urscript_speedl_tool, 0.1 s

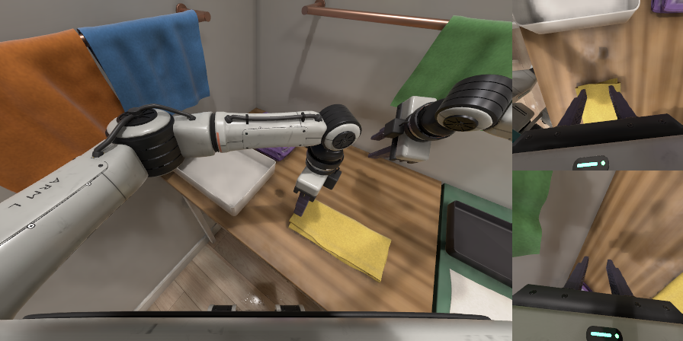R 350 341 378, 14 82 56, -20 58 -79, 44. L 137 437 246, 0 100 0, 58 0 82, 54. Base. Head 0 50. Camera 1280, 0 77 64, 100 0 0

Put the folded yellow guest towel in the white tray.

speedl(in_tool([0.013, 0.006, -0.005, 0.00, 0.00, 0.00]), a=5) # right
rq_move(167) # right
speedl(in_tool([-0.032, 0.006, 0.000, -0.01, -0.03, 0.05]), a=5) # left
rq_move(147) # left
set_base([0.000, 0.000, 0.06])
set_head([0.00, 0.00])
